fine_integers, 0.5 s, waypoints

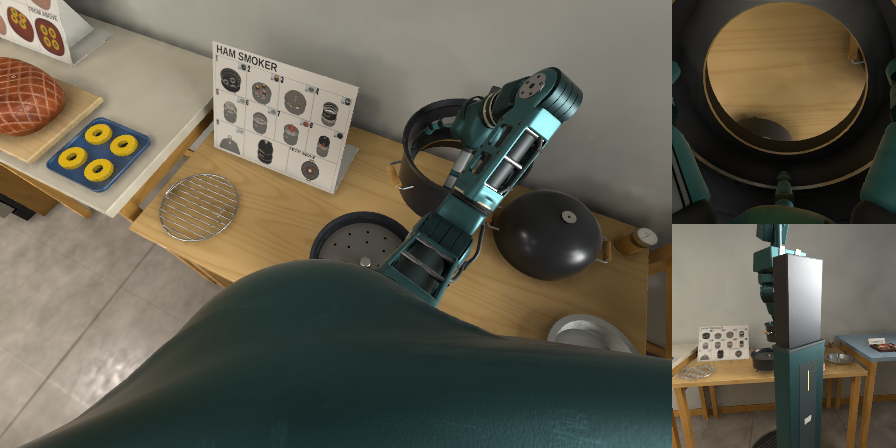R 462 -349 228, 0 0 -100, -93 -36 0, 148, tips 0 -104 141, 89 52 142, -89 51 145. Base. Camera 94 -12 776, 44 -8 -90, -17 -99 0
46225,-34858,22841,25862,-17833,67,14780,0,-10372,14089,8941,5162,14230,-8864,5117,14459,0,0,0

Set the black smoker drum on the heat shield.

46118,-34860,23242,25853,-17857,103,14780,0,-11664,13115,10334,5958,12907,-9772,5638,13592,-1639,-3,106
